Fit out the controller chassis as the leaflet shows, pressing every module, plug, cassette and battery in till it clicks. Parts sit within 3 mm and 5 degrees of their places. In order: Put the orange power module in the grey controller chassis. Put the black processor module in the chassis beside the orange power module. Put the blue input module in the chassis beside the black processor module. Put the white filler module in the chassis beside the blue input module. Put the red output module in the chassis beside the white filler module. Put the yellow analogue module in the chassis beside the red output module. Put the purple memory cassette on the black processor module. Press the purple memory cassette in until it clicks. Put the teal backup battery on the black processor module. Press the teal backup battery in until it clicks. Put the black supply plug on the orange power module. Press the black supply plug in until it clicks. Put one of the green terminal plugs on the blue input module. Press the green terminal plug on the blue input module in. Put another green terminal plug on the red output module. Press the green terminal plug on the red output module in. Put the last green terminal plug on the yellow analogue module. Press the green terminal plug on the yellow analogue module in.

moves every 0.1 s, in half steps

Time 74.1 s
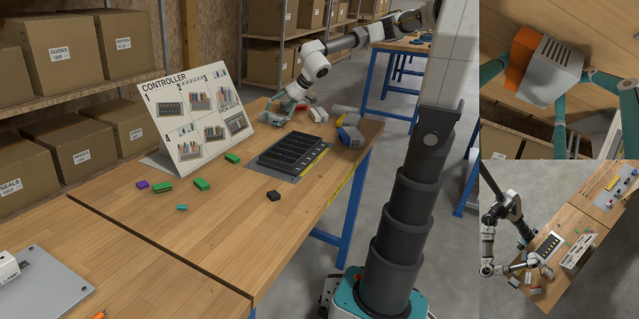C529 R535629576451583528445496416063t500426706i517510700m484510699e647538590

Rt500502503i504495499m491493500
Rt500498501
Rt500496500i502496500m498495501
hold
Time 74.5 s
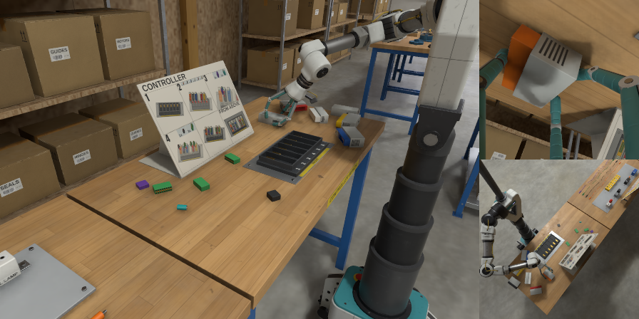C529 R535629576451583528445496416070t500421707i520508699m477507700e646538590

Ri497503501m508504500
Rt500501500i494506501m512507499
Rt500500499i493507500m515509497
R500500496i498501500m503502499
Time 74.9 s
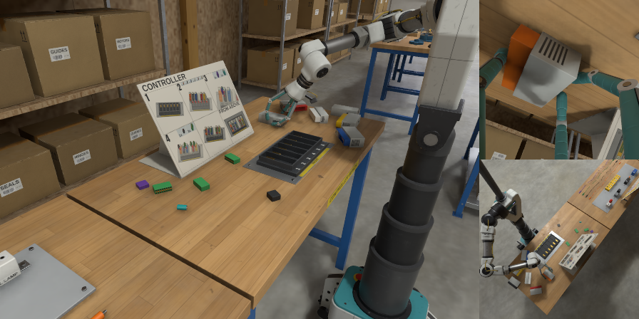C529 R535629576452583528445496416065t500420706i515513700m489514699e646538590

Ri502498499m495497500
Ri503497500
Ri502498500m495497501
hold
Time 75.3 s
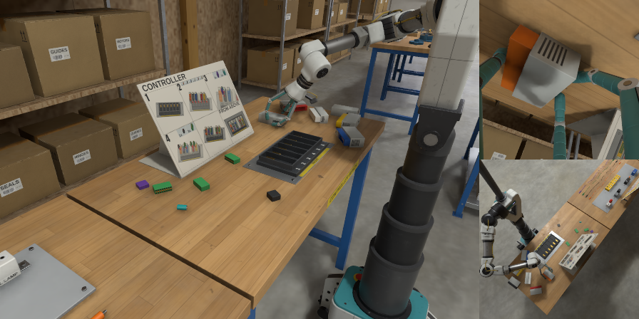C529 R535629576452583528445496416067t500419706i517510700m483510699e646538590

R500488496e502488504
R500470494
R506450496500494498500
R518436505498484496500
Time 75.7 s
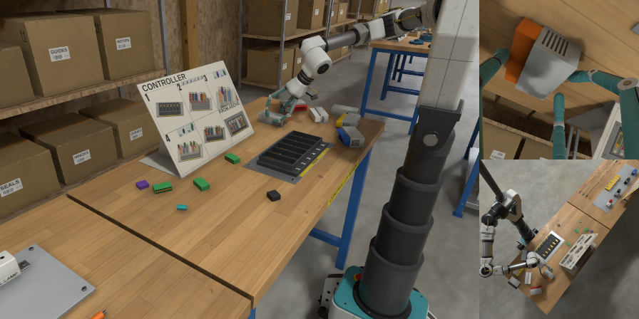C529 R536624575451583527447496415067t500419706i517510700m483510699e647536591

R529434518496470492500
R535444524497454490500
R533456526495442490500
R529464526494434492500
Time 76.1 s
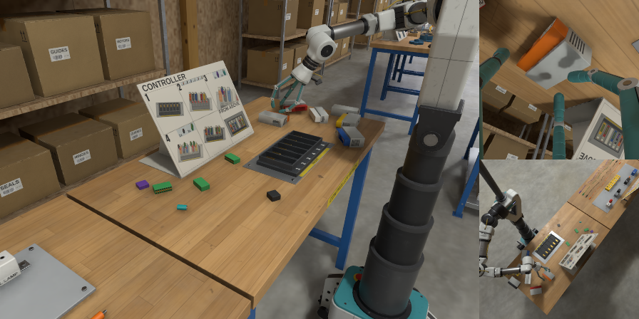C529 R541616578452587512471497404067t500419706i517510700m483510699e657528593

R527470523492432494500
R525472523494432498500
R523478521494432502500
R523480521494432504500
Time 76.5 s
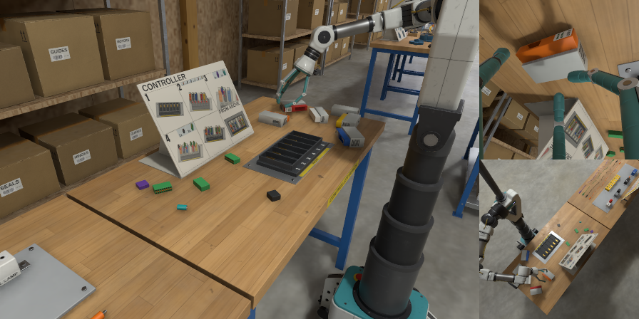C529 R546612582453588489511493401067t500419706i517510700m483510699e665526592

R521484519492432508500
R521486519491432510500e502510498
R521488517491432516500e496516498
R521488517491432518500
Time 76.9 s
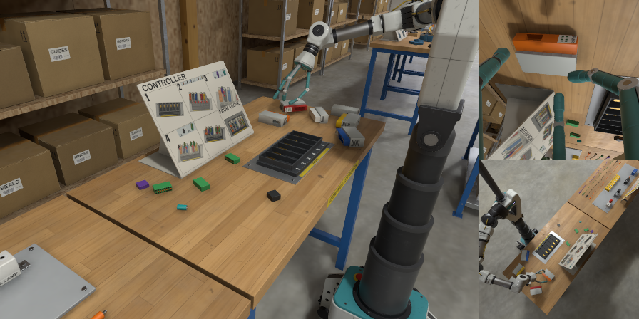C529 R550610584458584466549490413067t500419706i517510700m483510699e666528592

R521492515489434519500
R519496515489438521500
R517502511491444522500
R516508507491454522500
